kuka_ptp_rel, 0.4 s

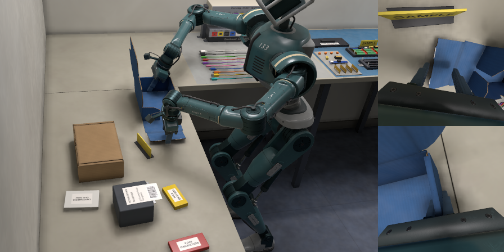R joints 85 44 -100 104 -122 66 -113, 533 -177 20, 44 2 -90, 4 -100 0, 9. L joints 82 47 -89 88 98 -73 40, 510 198 36, 1 -31 -95, 3 -95 31, 56. Torso joints 342. Base. Camera 777 1595 1105, -20 -79 -58, -98 18 8

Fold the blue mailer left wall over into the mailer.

R: PTP_REL {A1 0.02, A2 0.06, A3 0.03, A4 0.04, A5 0.05, A6 0.00, A7 -0.04}
R: GRIP(6.5)
L: PTP_REL {A1 0.61, A2 -1.31, A3 0.54, A4 0.64, A5 -0.21, A6 -0.71, A7 2.49}
L: GRIP(38.9)
